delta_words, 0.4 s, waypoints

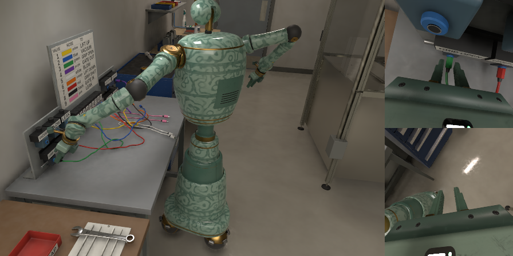R 438 674 1922, -30 87 39, 79 0 62, 26. L -562 765 1081, -51 86 6, 13 1 99, 25. Base. Camera 827, 2 47 88, 100 -5 0

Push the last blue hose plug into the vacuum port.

R left 1 away 1 tipnear 1 L right 63 up 51 away 8 tipaway 0 B500500500
